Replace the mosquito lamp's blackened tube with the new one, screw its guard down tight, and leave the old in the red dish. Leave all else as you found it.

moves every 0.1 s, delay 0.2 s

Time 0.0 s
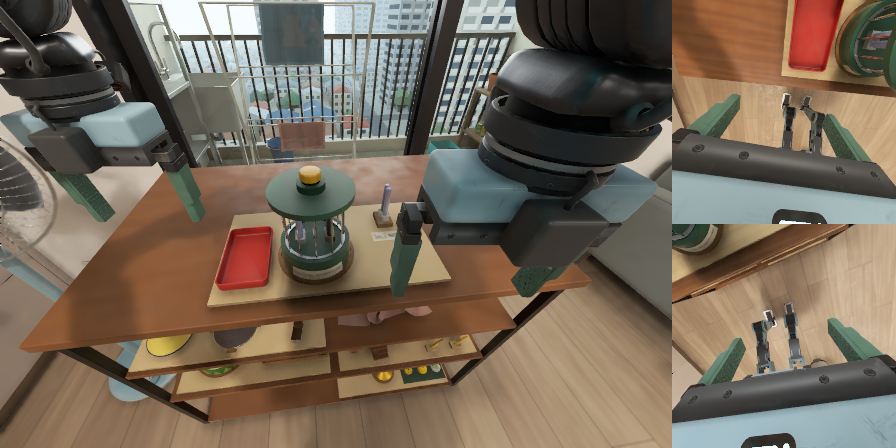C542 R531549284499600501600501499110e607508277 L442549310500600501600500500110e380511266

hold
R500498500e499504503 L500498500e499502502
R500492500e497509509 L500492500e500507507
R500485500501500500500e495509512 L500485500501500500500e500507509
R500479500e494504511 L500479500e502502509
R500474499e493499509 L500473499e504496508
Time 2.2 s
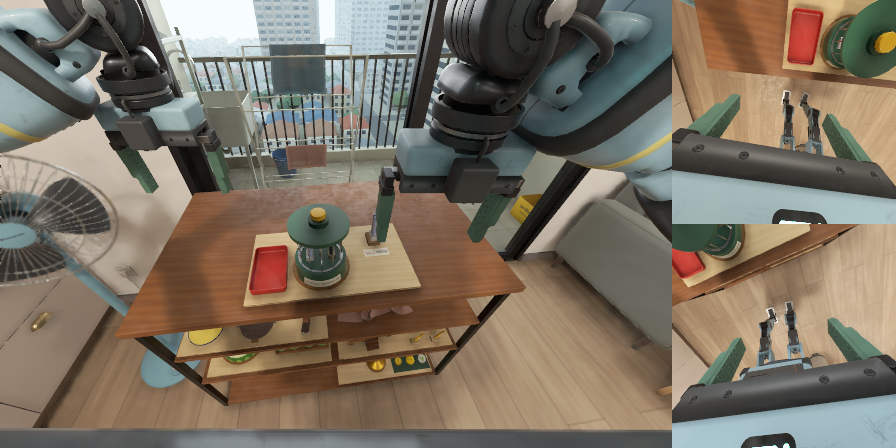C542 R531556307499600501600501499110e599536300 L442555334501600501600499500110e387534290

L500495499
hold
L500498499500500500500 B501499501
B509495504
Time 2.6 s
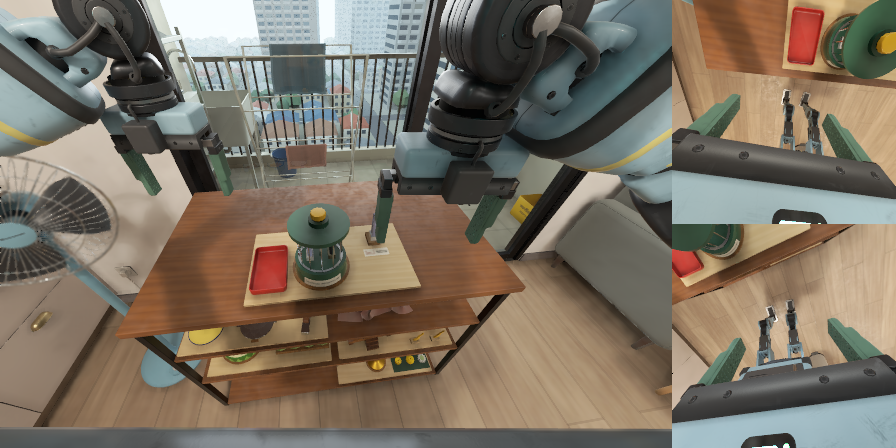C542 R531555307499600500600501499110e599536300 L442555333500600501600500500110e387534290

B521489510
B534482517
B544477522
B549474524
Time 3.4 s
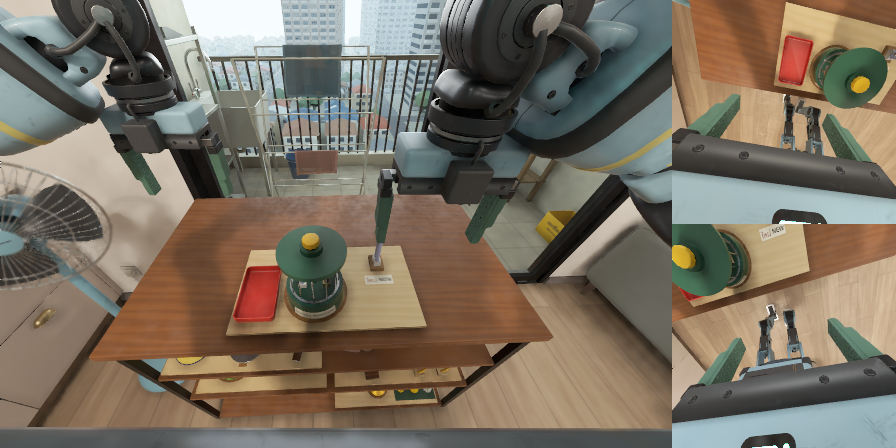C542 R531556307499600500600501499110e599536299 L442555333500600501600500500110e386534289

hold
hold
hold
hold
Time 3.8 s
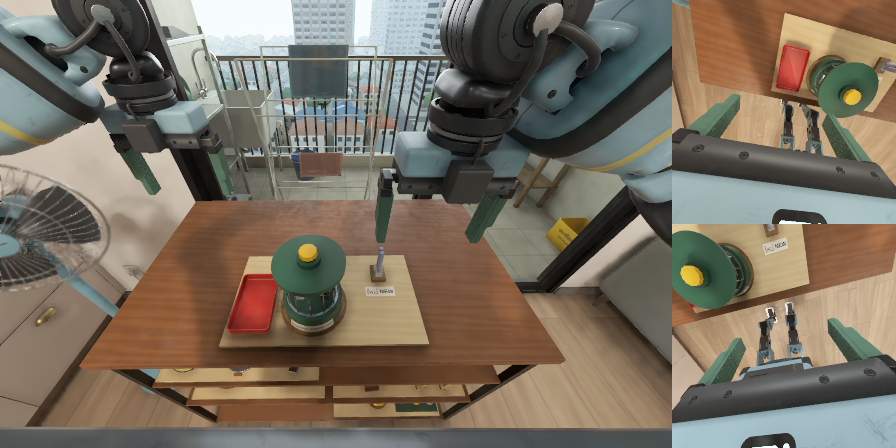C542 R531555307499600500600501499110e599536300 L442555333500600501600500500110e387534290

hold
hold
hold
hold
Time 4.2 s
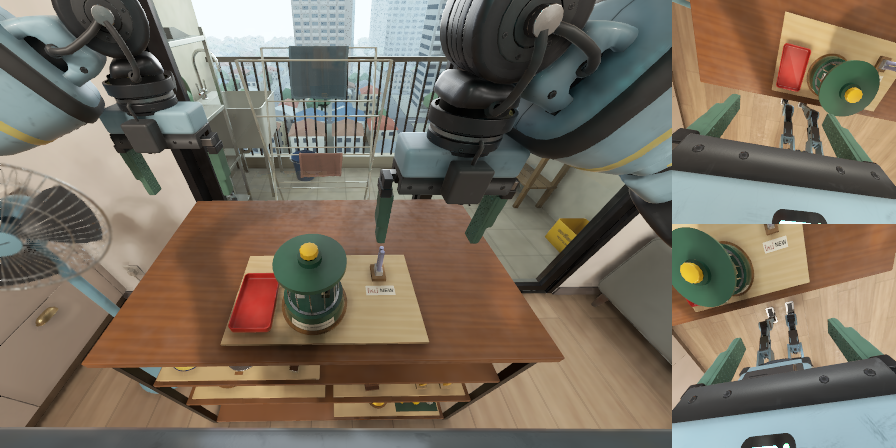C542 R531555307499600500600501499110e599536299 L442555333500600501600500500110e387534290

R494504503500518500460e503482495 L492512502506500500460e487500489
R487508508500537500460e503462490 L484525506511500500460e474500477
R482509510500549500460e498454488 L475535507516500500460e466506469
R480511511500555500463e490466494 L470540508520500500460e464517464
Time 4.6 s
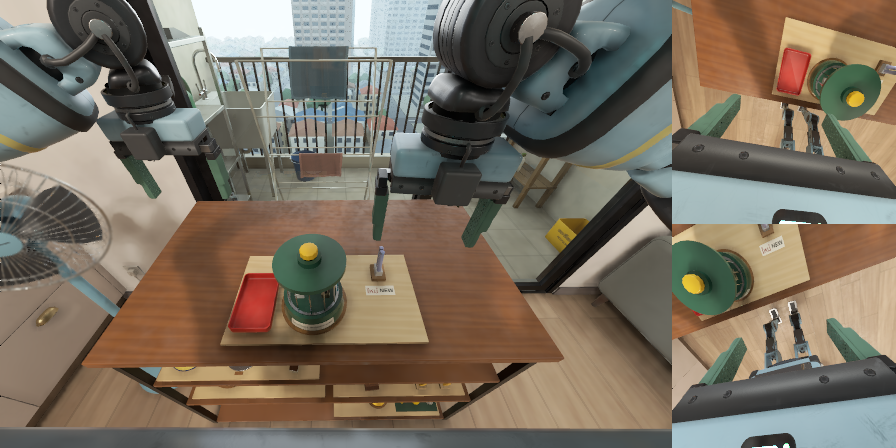C542 R528557308500600500596500473093e600528298 L439560334500600509600500500094e381534285

R481511512500558500500e485483501 L470542508521500500460
R481511513501558500500e483491504 L471541509521500500460
R481512513501558500500e481491504 L473538509519500500469
R480511512501558500500e480490503 L477531507517500499500
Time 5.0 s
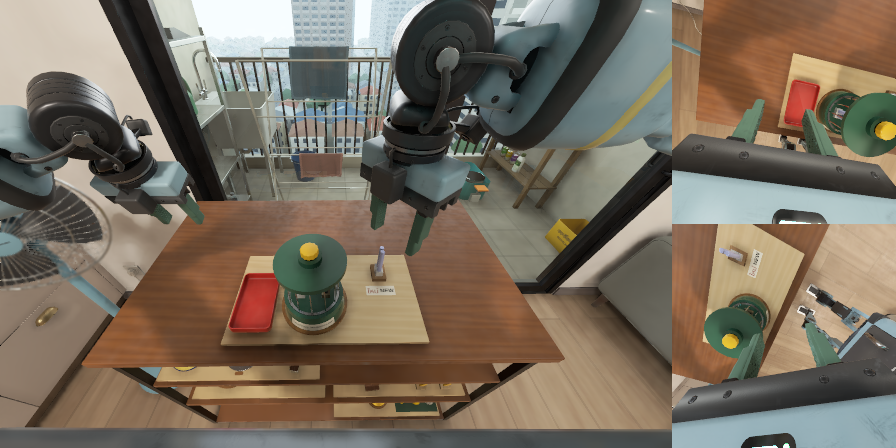C542 R520562314500600500543500409056e594518297 L426578338500592539600500500037e367543269

R480511511500558500500e480493504 L482524504513500500500
R480511512500558500500e478493504 L488516503509500500500
R481512513501558500500e479493503 L494509502
R481511512501558500500e479493502 L498502501501500500500
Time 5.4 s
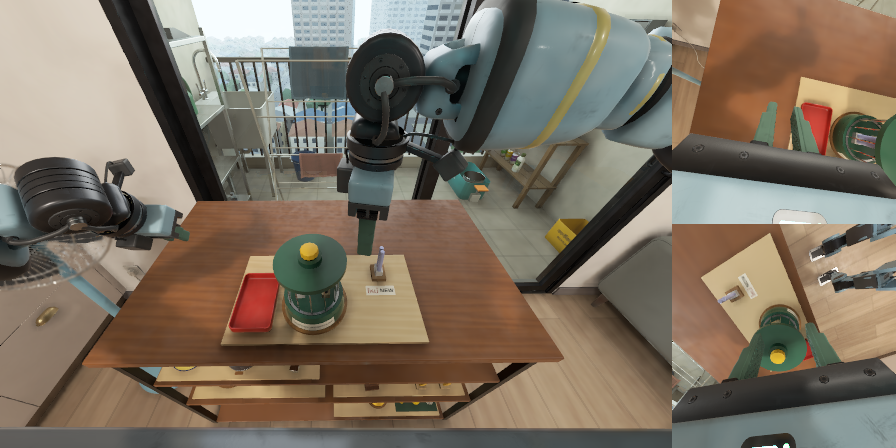C542 R511567319501600500457500410056e585514299 L418589341500582557600500500020e361548257

R481511511501558500500e478493501 L500499500
R481511512501558500500e476493501
R480511512501559500500
R480512512500559500500
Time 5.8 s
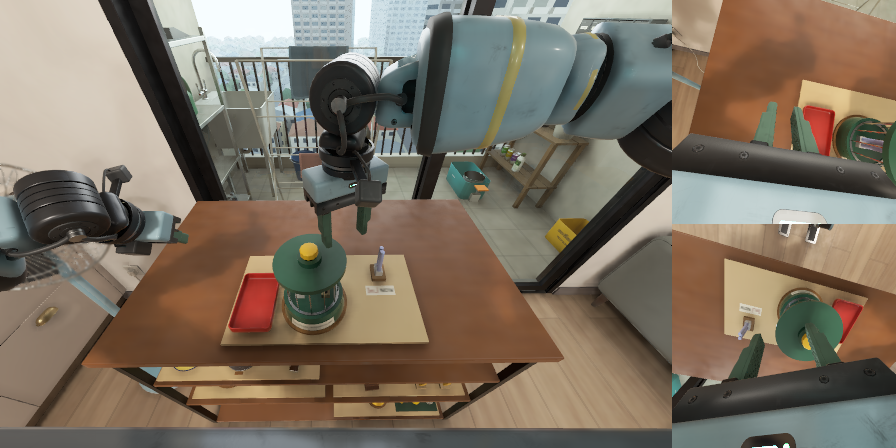C542 R503572325501600500403501474056e575511300 L417589341500582558600500500020e360549257

R480510512500558500500
R481512512501557500500
R481512512501556500500
R482510511501553500500
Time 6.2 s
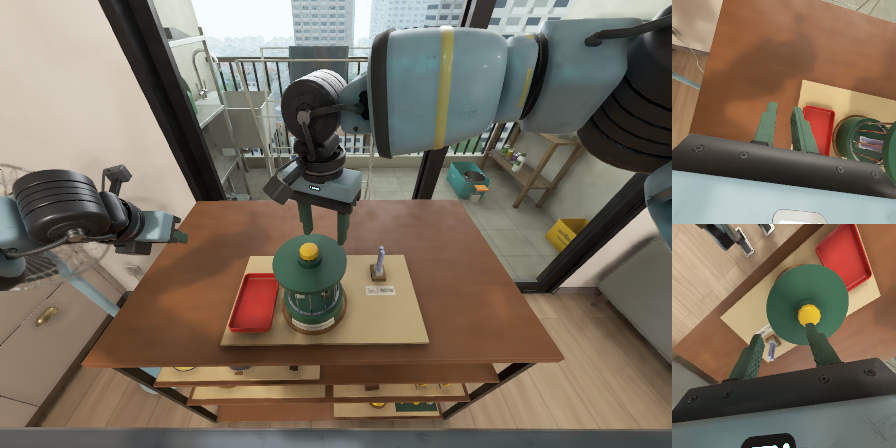C542 R494577330500600500419500558056e564510300 L417589341500582557600500500020e360548257

R486508509501542500500
R490505506500530500500
R495502503500516500500
R499501501
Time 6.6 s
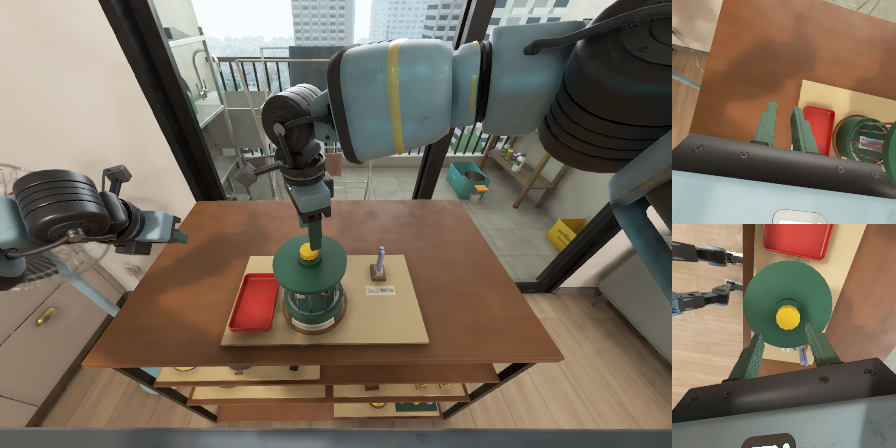C542 R488580333500600500465500594056e556510299 L418589341500582557600500500020e361548257

hold
hold
R500510501500508500500
R499520501500517500500
R499524501500516500500
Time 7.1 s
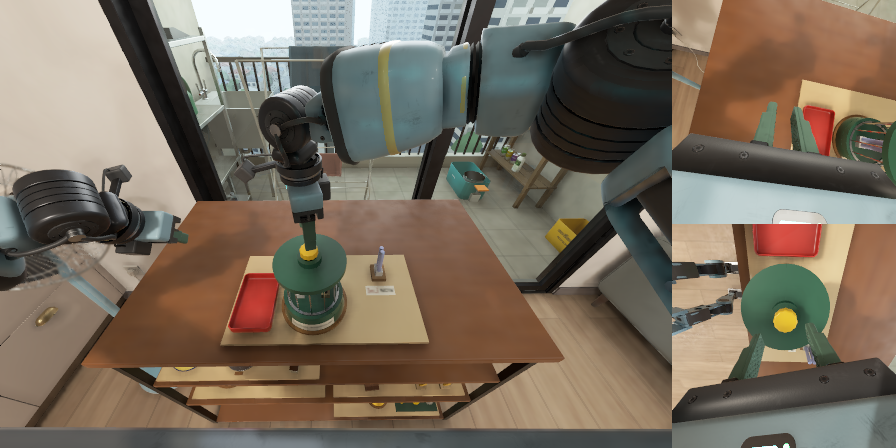C542 R487581334500600500475500597056e554511299 L417589341500582557600500500020e360548257

R500523501500512500500
R500520501e495506502
R500515500
R500508500500500500500
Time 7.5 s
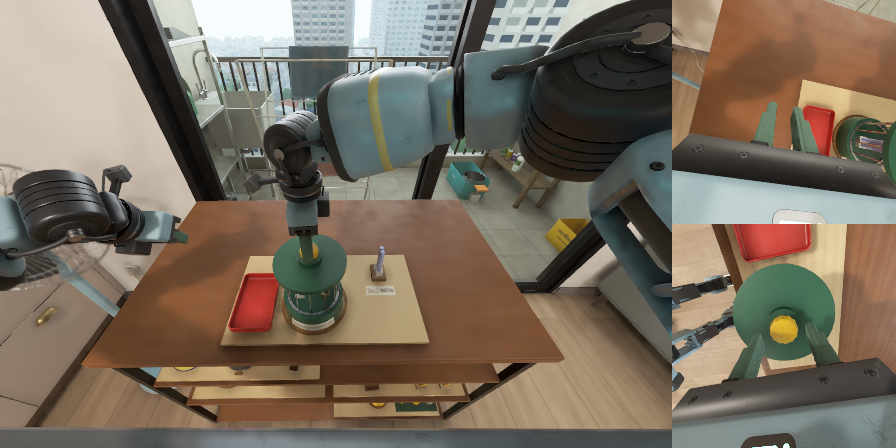C542 R487591335500600500497500600056e552514301 L417589341500582557600500500020e360549257

hold
hold
hold
R500500500500500500460
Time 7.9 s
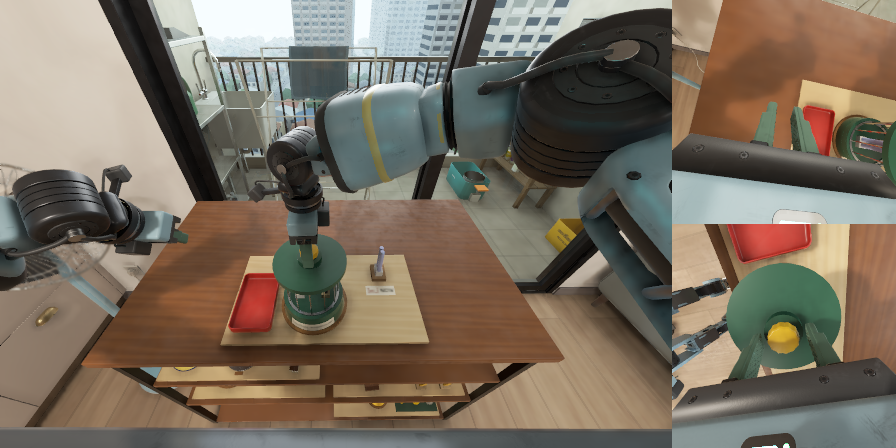C542 R487594335500600500497500600056e552515301 L417589341500582557600500500020e360549257

R500500500500500500460
R500500500500500500460
R500500500500500500463
hold
hold
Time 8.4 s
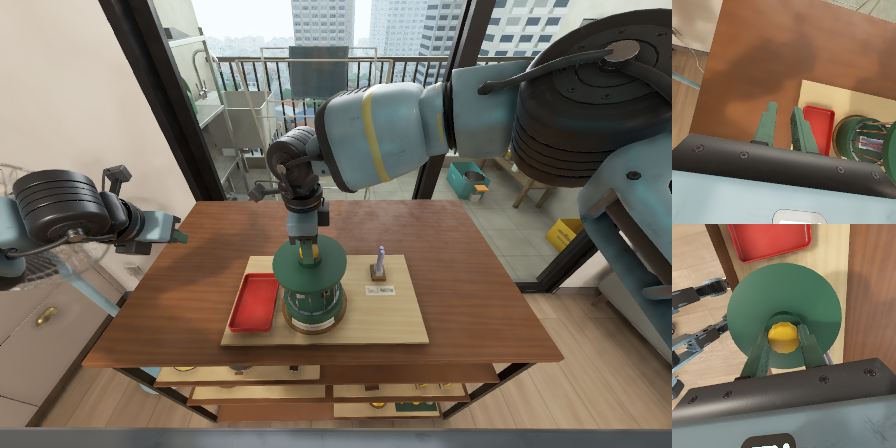C542 R487594335500600500497500600035e552515301 L417589341500582557600500500020e360549257

R500500500500488500500
R500500500500465500500
R500499500500449501500
R500499500500445501500
R500499500500445501500
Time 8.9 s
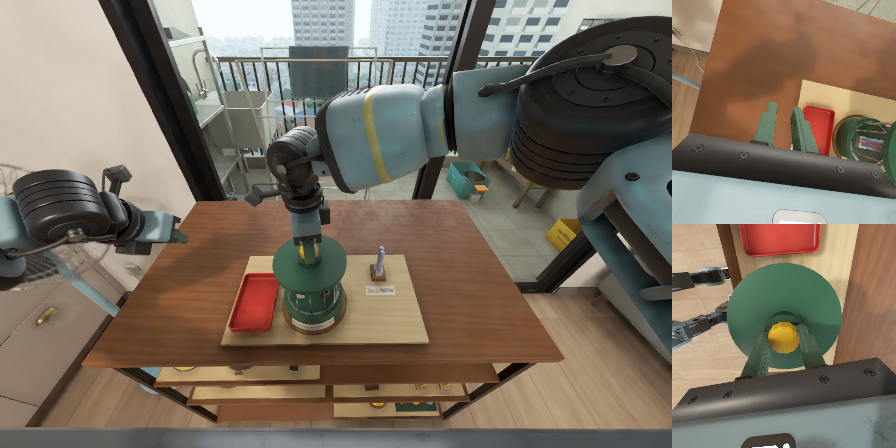C542 R487594335500600500464500593035e553517302 L417589341500582557600500500020e360549257

R500499500500444501500
R500499500500444501500
R500499500500445501500
R500499500499444501500e503507502
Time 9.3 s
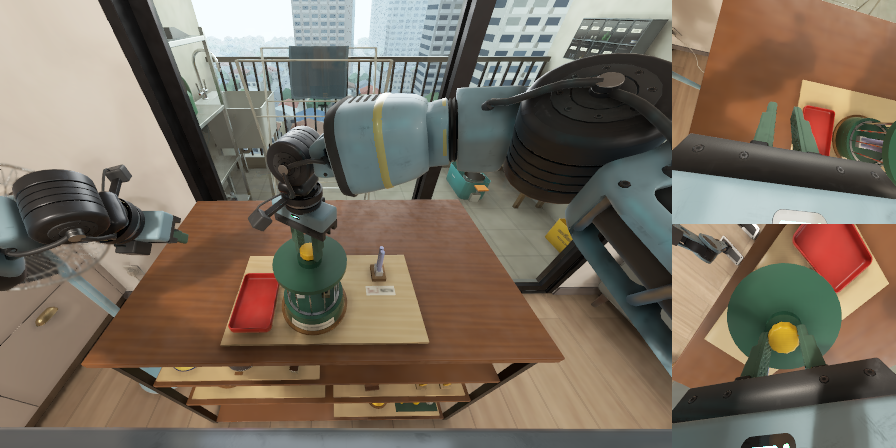C542 R487594335500600500407500535035e556522304 L418589341500582557600500500020e360548256

R500499500499444501500
R499499500500444501500
R500499500499444501500
R500499500499444501500
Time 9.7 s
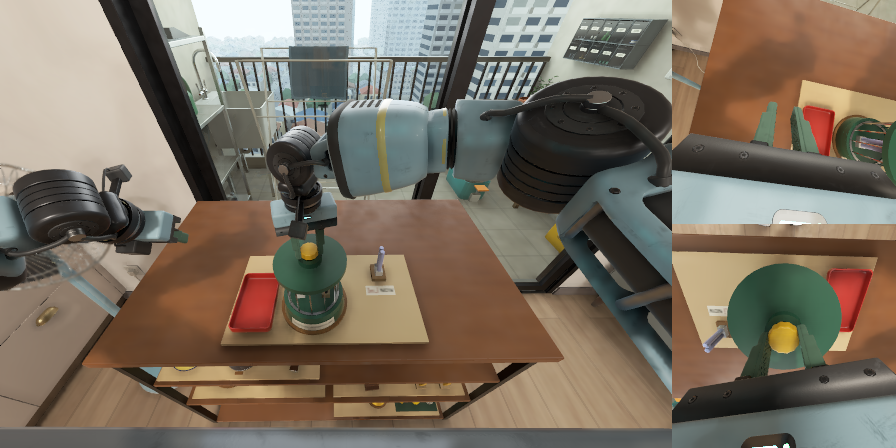C542 R487595335501600500411501455035e557526306 L417590341500582557600500500020e361549257

R499499500499444502500
R499499500499444501500
R499499500499444501500
R500499499498444501500e502505501
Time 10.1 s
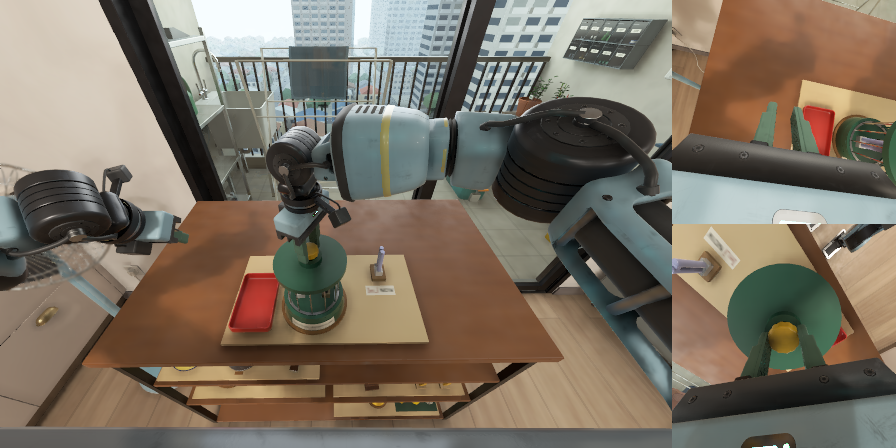C542 R487595335501600501474501403035e558530306 L417590341500582557600500500020e360549257

R500499499498445501500
R500499499498445500500
R500499500499444500500
R500499500499444500500
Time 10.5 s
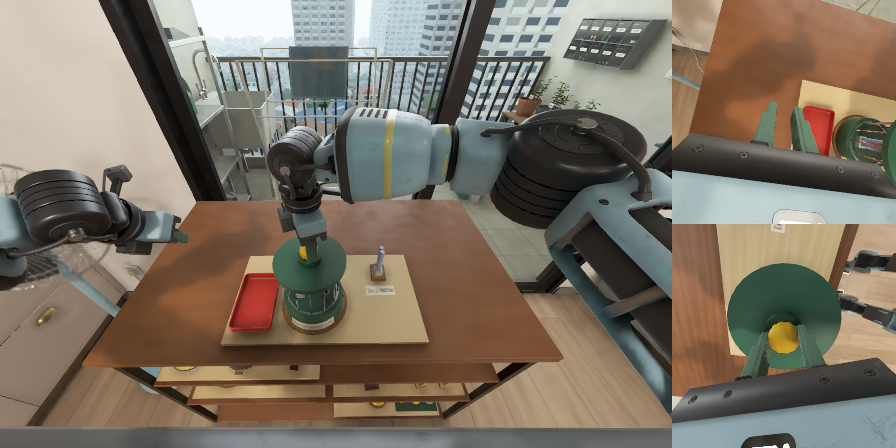C542 R487595335500600501554501416035e559533307 L417590341500582557600500500020e360549257

R500499500499445499500
R499499499499444499500
R499499499499444499500
R500499499500443500500e499501501
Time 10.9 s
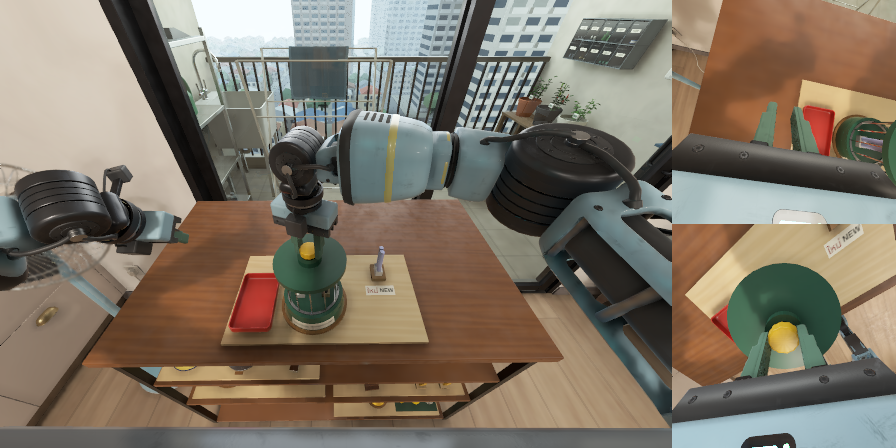C542 R487595335499600500599501484035e559536308 L417590341500582557600500500020e360549257

R500499499500444500500
R499499500500457500500
R499499500500478500500
hold
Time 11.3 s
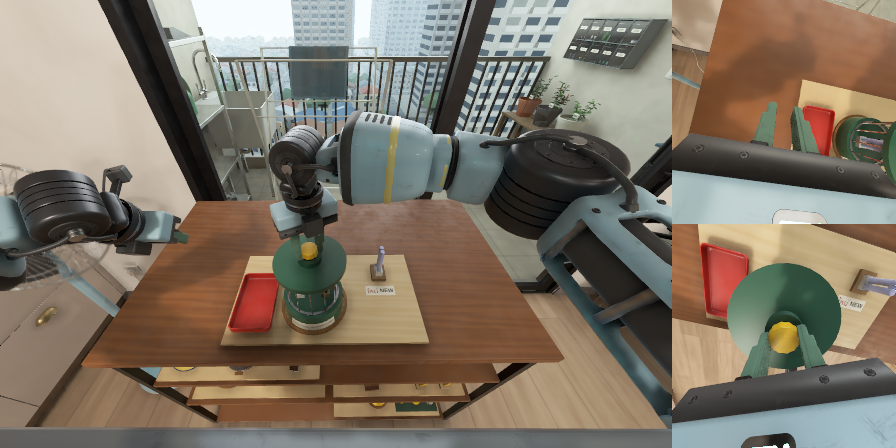C542 R487594335500600500579500561035e559537308 L417590341500582557600500500020e360548256

hold
R499499499500500500515
hold
hold
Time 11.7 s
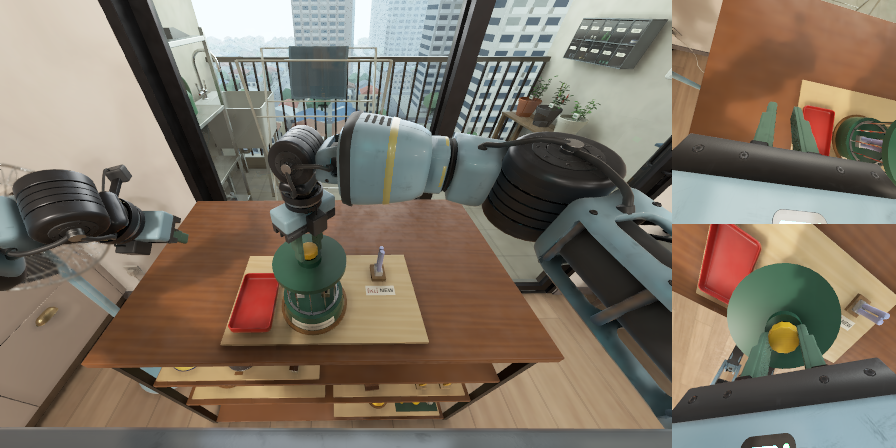C542 R487594335500600500572500569035e559537308 L417589341500582557600500500020e360548257

hold
R501500500500505499500
R501500501500525499500
R500500500500546500500
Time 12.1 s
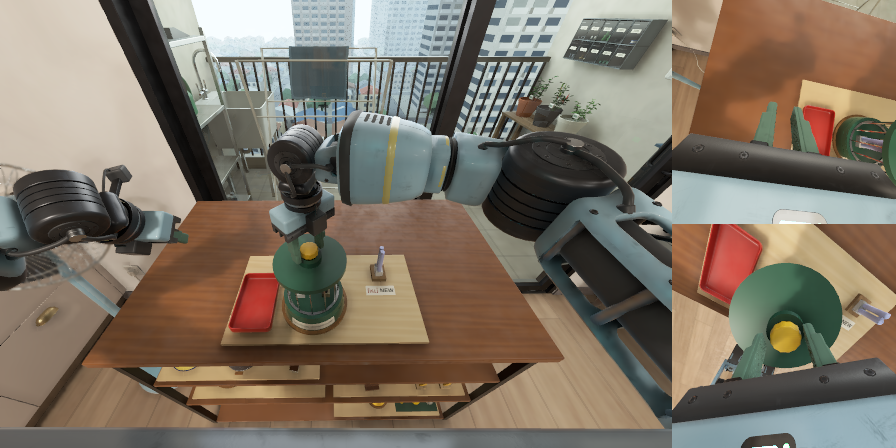C542 R487594335500600500573500569050e559537308 L417590341500582557600500500020e360549257

R500500500500555500500
R500500500500557500500
R500500500500558499500e499492499
R501500500500558499500
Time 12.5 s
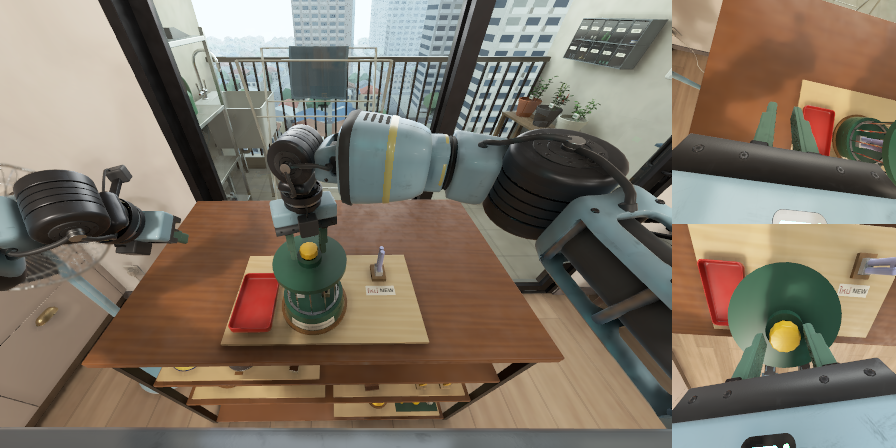C542 R487594335500600500600500509050e559536307 L417590341500582557600500500020e360549257

R500499500500558500500
R500499500500558500500
R500500500500558499500
R500501500500558499500
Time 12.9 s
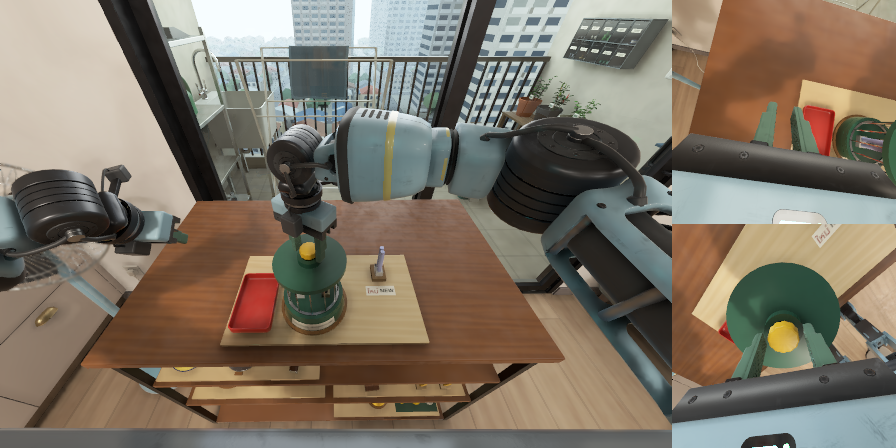C542 R487594334500600500571500429050e559532307 L417589341500582557600500500020e360548256

R500500500501559500500e499491498
R500500500501558500500
R501499500500558500500
R501501500499558500500
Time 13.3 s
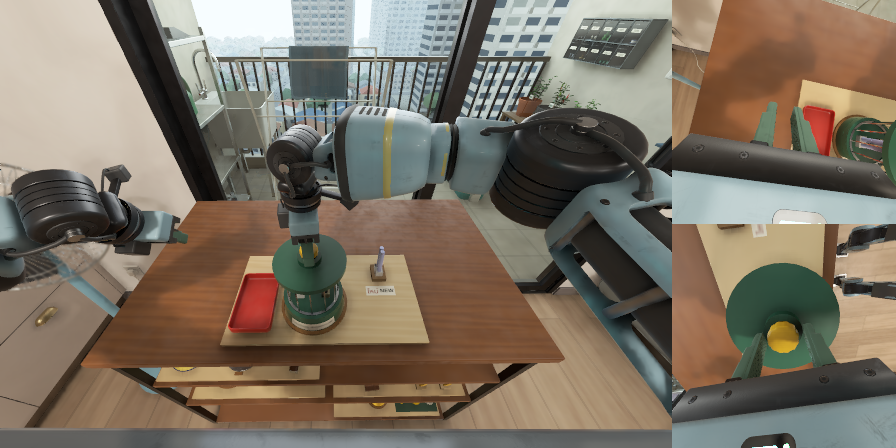C542 R487594335500600500491500400050e558529306 L417589341500582557600500500020e360548256

R500500501500558499500
R499500500500558499500e495489497
R500500499500558499500
R500499500500558499500
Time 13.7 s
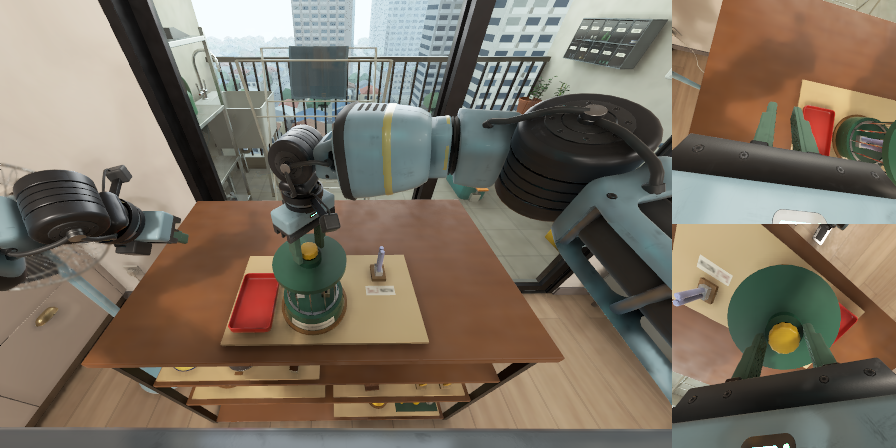C542 R487594335500600500418500443050e557526305 L417589341500582557600500500020e360549257

R500500500500558500500
R500500500501558500500
R501500500500558499500
R500500500500558499500
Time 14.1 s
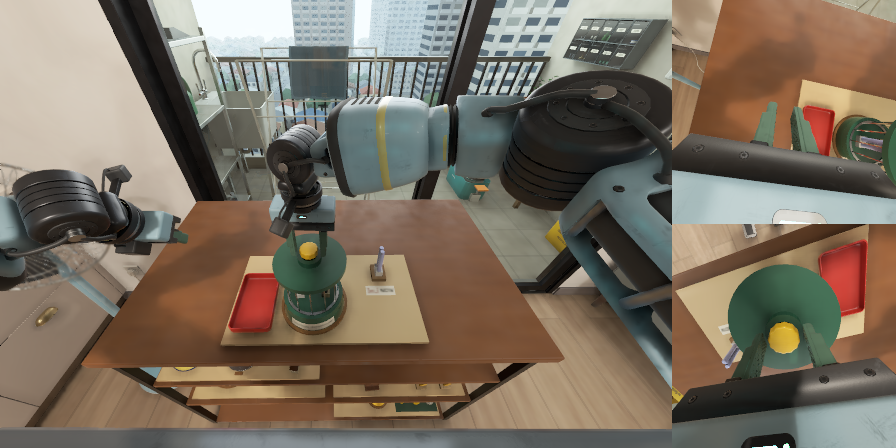C542 R487594335499600500404500526050e556522304 L417589341500582557600500500020e360549257

R500500500500558499500
R500500500500554499500e493487494
R500500500500534500500
R500500500500513500500
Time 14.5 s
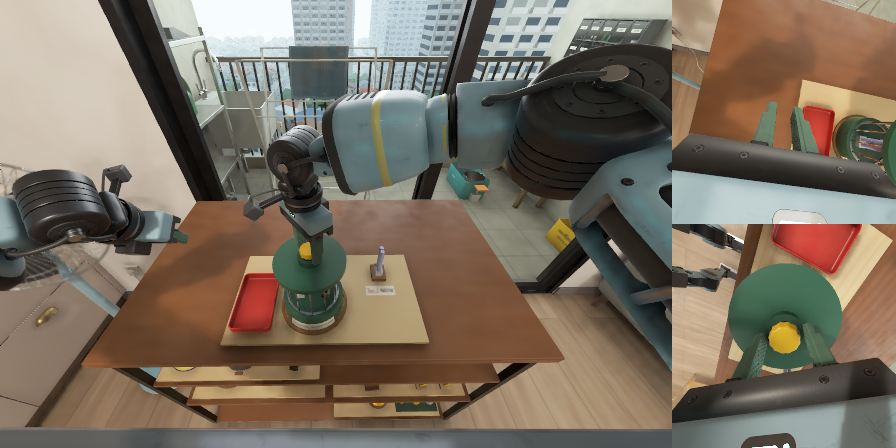C542 R487594335500600500457500590050e553517302 L417589341500582557600500500020e360548257

R500500500500502500500
hold
R500500500500499500460
R500500499500500500460
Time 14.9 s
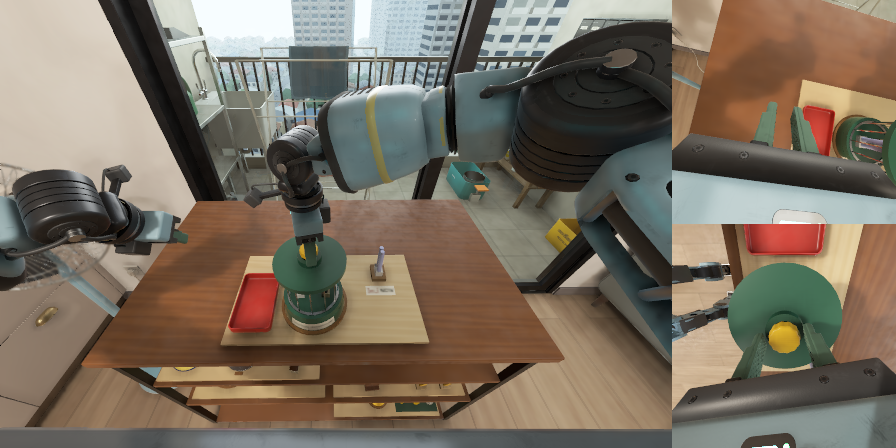C542 R487594335500600500477500597050e553516302 L417589341500582557600500500020e360548256

R500500500500500500460
R500500500500500500463
R500500499500496500500
R500500500500476500500
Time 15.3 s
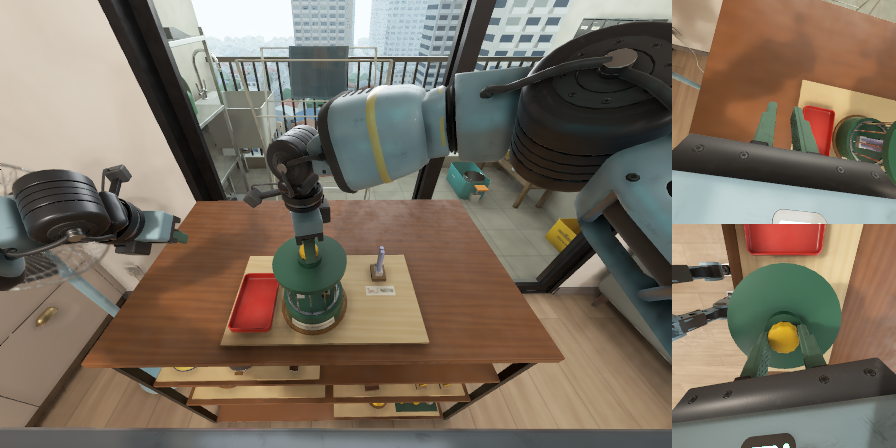C542 R487594335500600500476500597036e553516302 L417589341500582557600500500020e360548256

R500499499500454500500
R500499499500444501500
R500499500500442501500
R500499500500441501500
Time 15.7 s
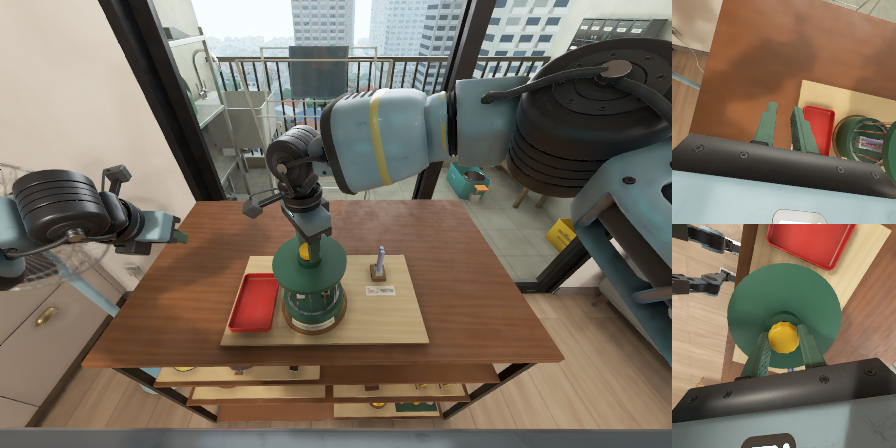C542 R487594334500600500428500569036e555520303 L417589341500582557600500500020e360548256

R500499500500442501500
R500499500499442501500
R500499500499442501500e503507502
R500499500499442501500
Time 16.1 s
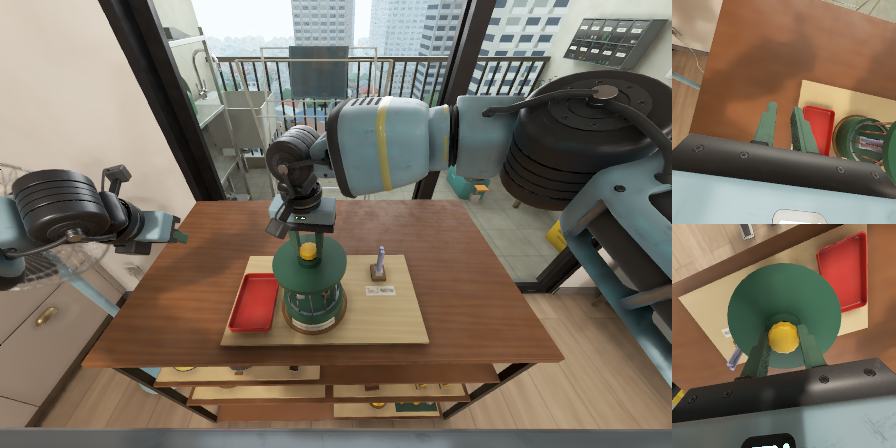C542 R487594335501600500401501489036e556525305 L417589341500582557600500500020e360548256

R500499500500441501500
R499499500499442501500
R499499500499442501500
R500499500499441501500
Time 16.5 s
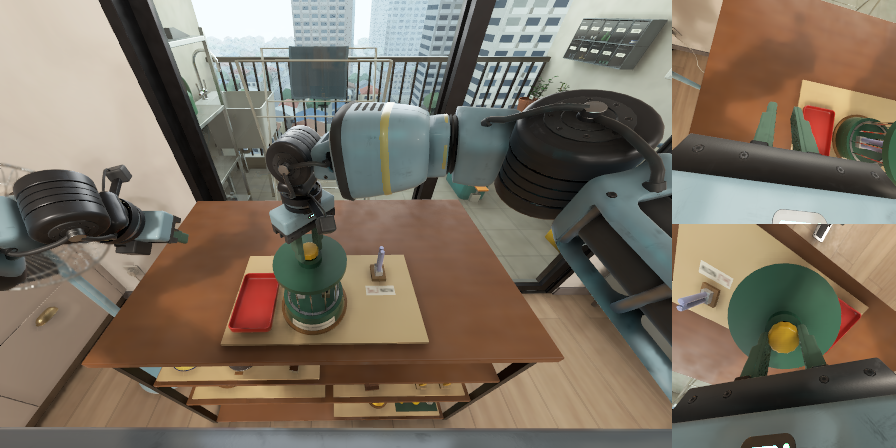C542 R487594335501600501444501417036e557528306 L417590341500582557600500500020e360549257

R500499500499442501500
R500499500498442501500e502505501
R500499500498442501500
R500499500498442500500
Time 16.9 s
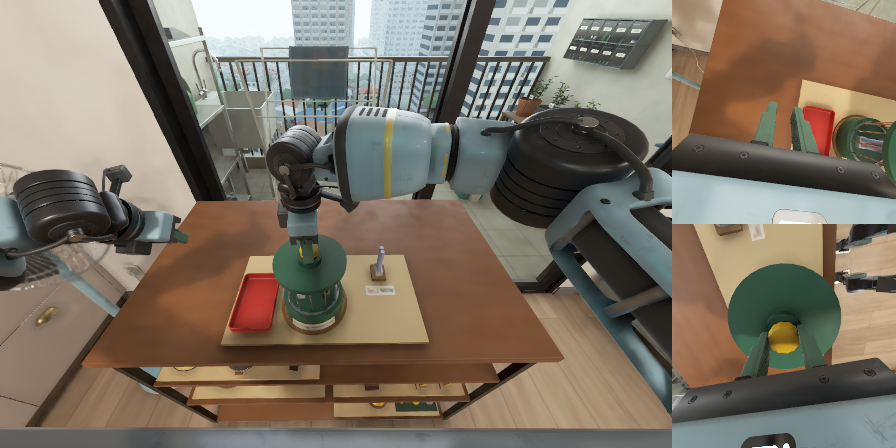C542 R487594335500600501528501404036e558531307 L417589341500582557600500500020e360549257

R500499499499441500500
R499499499499442500500
R499499500499442500500
R499499500499442500500
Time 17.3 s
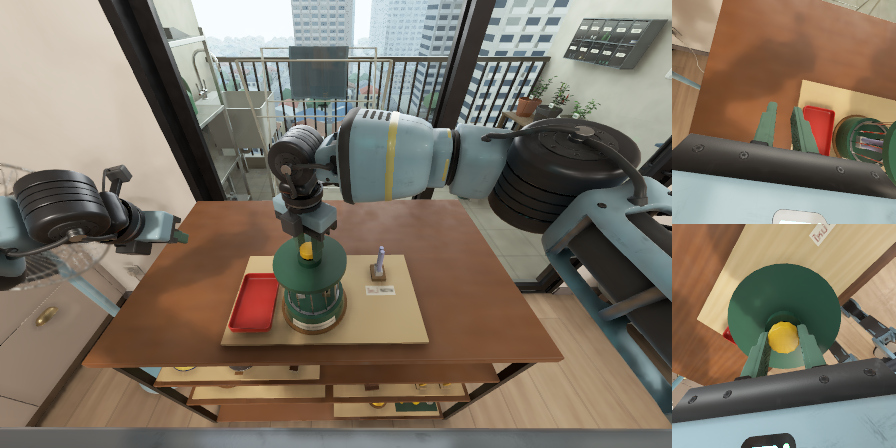C542 R487594335500600501592501460036e559534307 L417590341500582557600500500020e360549257

R499499499499442500500
R499499499500442500500e499501500
R499499500500446500500
R499499500500466500500
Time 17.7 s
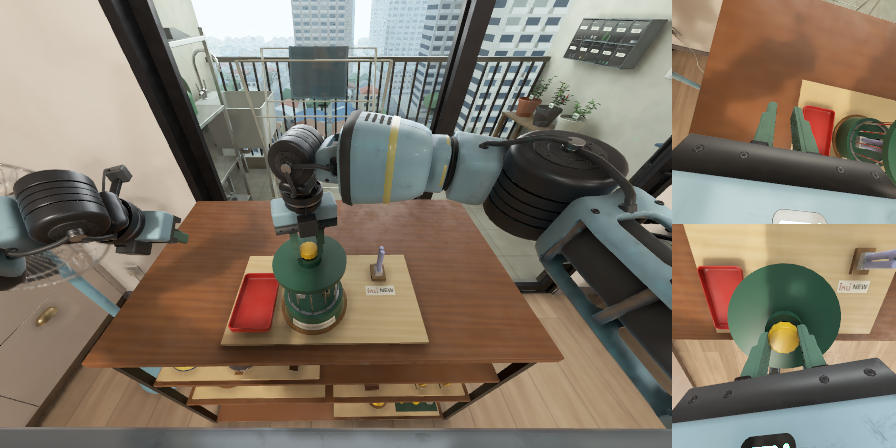C542 R487594335500600500590500544036e559536308 L417589341500582557600500500020e360549257

R500499499500487499500
hold
hold
R500499499500500499514
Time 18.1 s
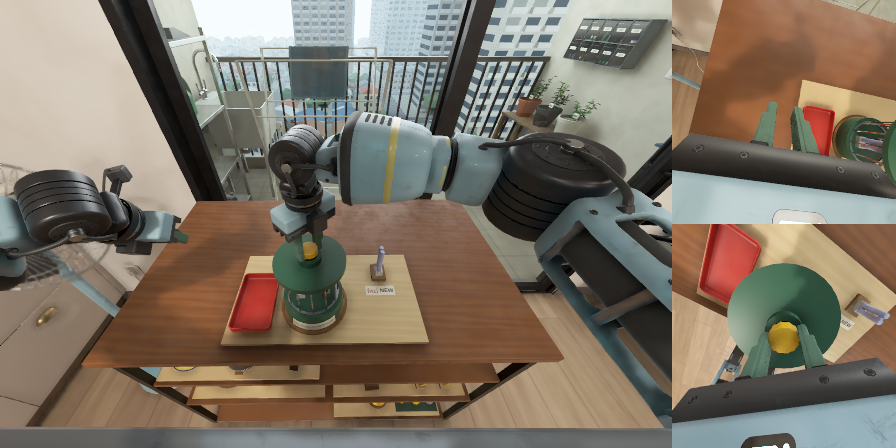C542 R487594335499600500572500569036e559537308 L417590341500582557600500500020e360549257

hold
hold
R500500500
R500500501500504500500
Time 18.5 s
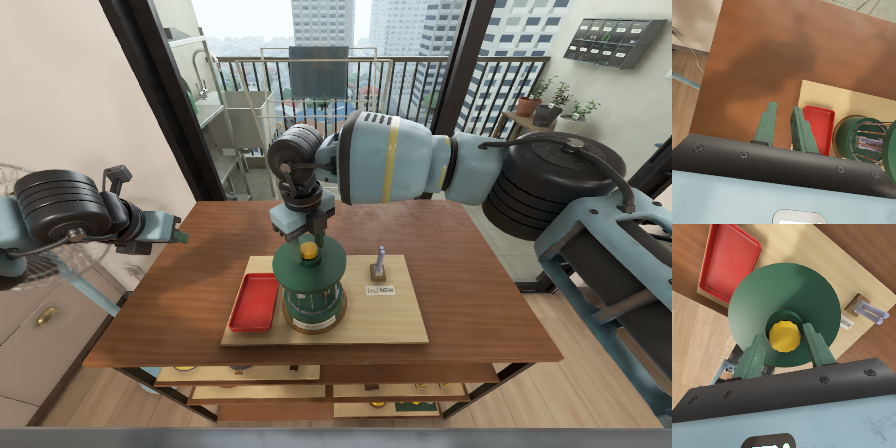C542 R487594335500600500572500569050e559537308 L417590341500582557600500500020e360549257

R500500500500525500500
R500500500500546500500
R500500500500555500500
R500500500500558500500
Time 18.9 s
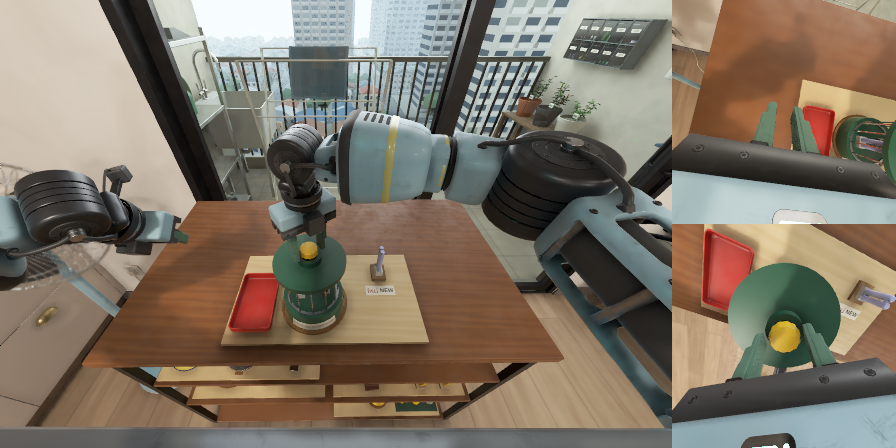C542 R487594335500600500592500540050e559536308 L417590341500582557600500500020e360549257

R500500500500559499500e499492499
R501500500500558499500
R500500500500558500500
R500500500500557500500
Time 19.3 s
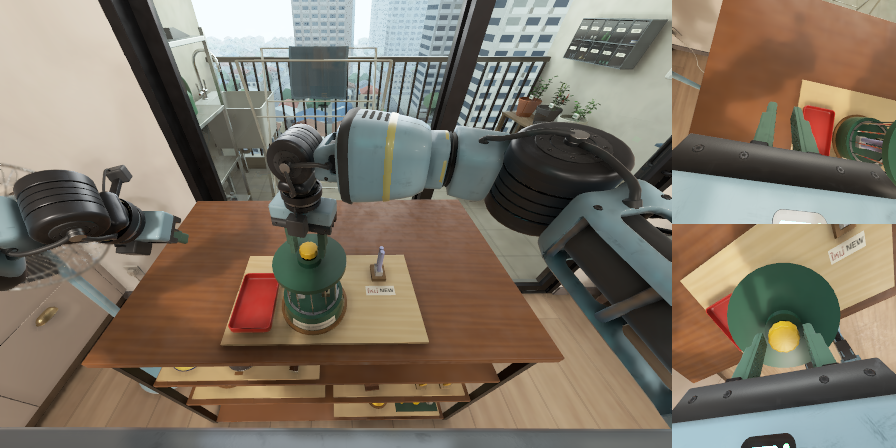C542 R487594334500600500589500455050e559533307 L417590341500582557600500500020e360549257

R500500500500558500500
R500500500500559499500
R500500500500558499500
R500500500500557500500e499490498
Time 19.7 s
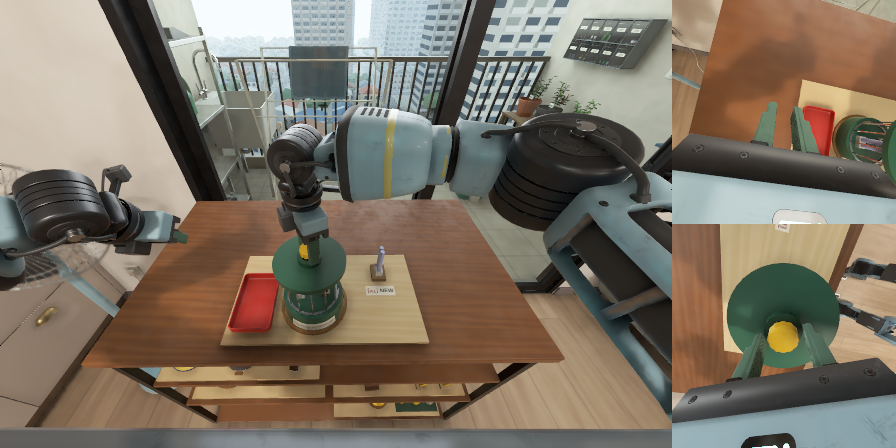C542 R487594335500600500523500403050e558532307 L417589341500582557600500500020e360548256

R500500500500558500500
R500499500500558499500
R501500500500558499500
R500500500501559500500
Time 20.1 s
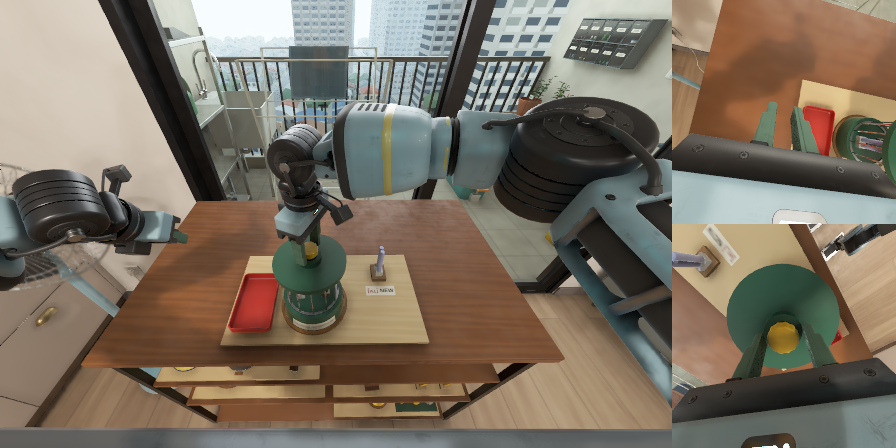C542 R487594335500600499441500419050e557528306 L417589341500582557600500500020e360548256

R500500500501558499500
R500499500500558499500
R500500500500558500500
R500500500500559500500e496488496
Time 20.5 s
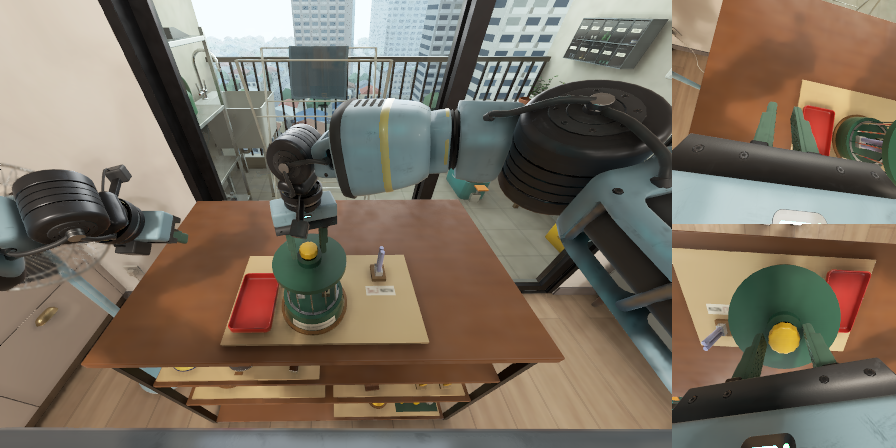C542 R487594335500600500400500493050e556524305 L417589341500582557600500500020e360548256

R500500500500559499500
R500500500500558499500
R500501500500558500500
R501500500500554500500
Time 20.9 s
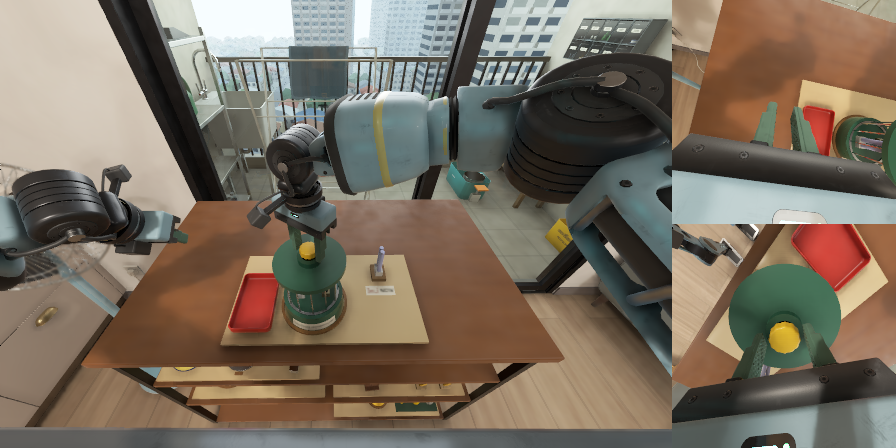C542 R487594335500600500431500573050e554520303 L417589341500582557600500500020e360548257

R501500500500534499500
hold
hold
R500500500
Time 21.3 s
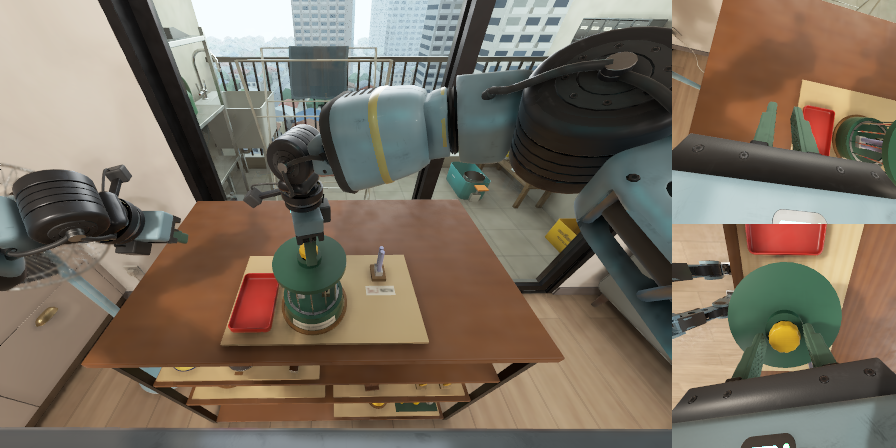C542 R487594335500600500476500597050e553517302 L417589341500582557600500500020e360548257

R500500500500500500460
R500500500500500500460
R500500500500500500460
hold
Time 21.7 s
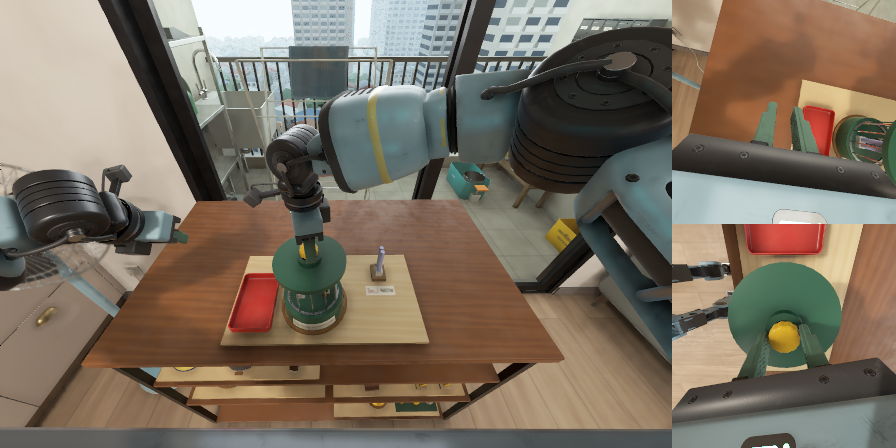C542 R487594335500600500476500597036e553517302 L417589341500582557600500500020e360548256

R500500499500496500500
R500500499500476501500
R500500499500454501500
R500500499500443501500
